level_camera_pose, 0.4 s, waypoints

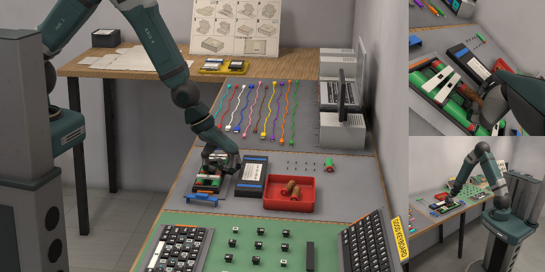R 37 668 1511, -14 99 0, 98 14 -16, 7, tips 17 31 107, 18 62 106, 7 43 74. Base. Camera 681, 0 35 94, 100 0 0
R509667628486599500598514484007t500500500i500500500m500500500 B500500500

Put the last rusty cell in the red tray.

R509668628485599500598515485000t501514493i502489495m500500498
